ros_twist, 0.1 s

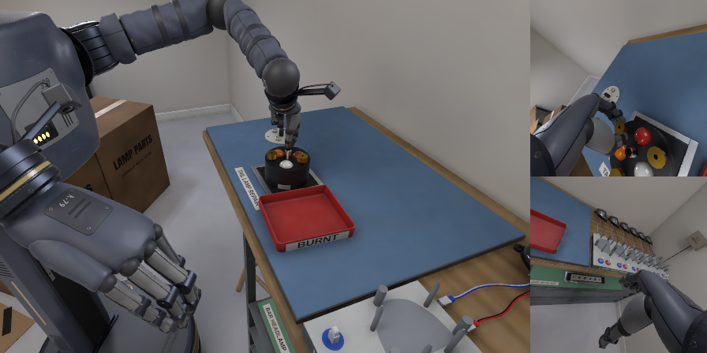R 430 -262 208, 0 0 -100, 100 0 0, 96, tips 15 -12 123, 21 106 124, 4 106 125, -13 107 122, -28 104 102. L 540 261 105, 1 -1 -100, -1 -100 1, 17, tips 14 -30 124, 24 -61 125, 6 -62 125, -10 -43 56, -22 -42 51. Base. Camera 595 -430 497, -14 79 -59, 98 18 1

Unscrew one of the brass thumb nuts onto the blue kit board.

right_twist: {linear: {x: 0.000, y: 0.000, z: 0.000}, angular: {x: 0.00, y: 0.00, z: 0.00}}
right_gripper: {position: 0.096}
right_thumb: {thumb_x: 0.000, thumb_y: 0.000, thumb_z: 0.000}
right_index: {index_x: 0.000, index_y: 0.000, index_z: 0.000}
right_middle: {middle_x: 0.000, middle_y: 0.000, middle_z: 0.000}
right_ring: {ring_x: 0.000, ring_y: 0.000, ring_z: 0.000}
right_little: {little_x: 0.000, little_y: 0.000, little_z: 0.000}
left_twist: {linear: {x: -0.002, y: -0.007, z: -0.001}, angular: {x: 0.02, y: 0.00, z: 1.61}}
left_gripper: {position: 0.002}
left_thumb: {thumb_x: 0.000, thumb_y: 0.000, thumb_z: 0.000}
left_index: {index_x: 0.000, index_y: 0.000, index_z: 0.000}
left_middle: {middle_x: 0.000, middle_y: 0.000, middle_z: 0.000}
left_ring: {ring_x: 0.000, ring_y: 0.000, ring_z: 0.000}
left_little: {little_x: 0.000, little_y: 0.000, little_z: 0.000}
cmd_vel: {linear: {x: 0.000, y: 0.000}, angular: {z: 0.00}}
